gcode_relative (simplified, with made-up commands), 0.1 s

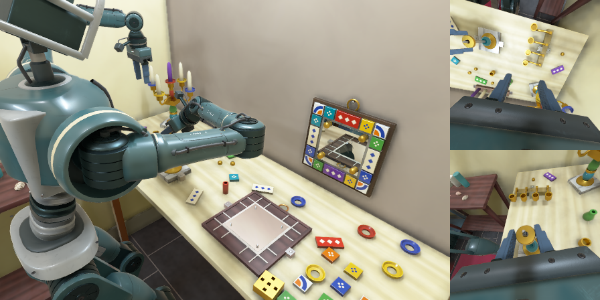R 394 137 190, -20 74 -64, 97 26 0, 39. L 420 340 336, 0 0 -100, 0 100 0, 55. Base. Camera -93 -714 707, 57 63 -53, 74 -67 1

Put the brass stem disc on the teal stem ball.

T1 G91 G1 X-0.1 Y0.3 Z-17.0 A0.0 B0.0 C0.0 S33.2
